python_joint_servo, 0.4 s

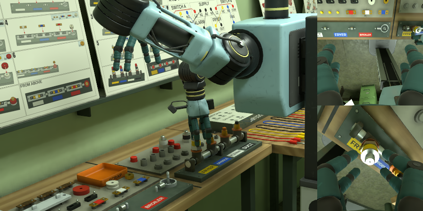R joints 72 32 -90 117 75 -92 132, 343 -67 102, -6 -6 -100, 69 -73 0, 39, tips 18 -28 131, 19 28 131, -19 27 131, -19 -27 131. L joints 142 56 -110 118 -54 98 -30, 359 203 388, 0 0 -100, 0 -100 0, 112, tips 19 66 131, 19 -66 131, -19 -66 131, -19 66 131. Torso joints 735. Base. Camera -544 1279 597, 60 -77 -23, -79 -60 -5
right.servo_j([1.251, 0.554, -1.567, 2.049, 1.310, -1.611, 2.310])
right.gripper.move(0.039)
right.move_thumb(0.018, -0.028, 0.131)
right.move_index(0.019, 0.028, 0.131)
right.move_middle(-0.019, 0.027, 0.131)
right.move_ring(-0.019, -0.027, 0.131)
left.servo_j([2.483, 0.975, -1.925, 2.060, -0.944, 1.717, -0.528])
left.gripper.move(0.112)
left.move_thumb(0.019, 0.066, 0.131)
left.move_index(0.019, -0.066, 0.131)
left.move_middle(-0.019, -0.066, 0.131)
left.move_ring(-0.019, 0.066, 0.131)
torso.move(0.735)
base.move(0.000, 0.000, 0.000)

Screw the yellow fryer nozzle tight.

right.servo_j([1.345, 0.551, -1.654, 2.053, 1.284, -1.565, 1.306])
right.move_ring(-0.019, -0.028, 0.131)
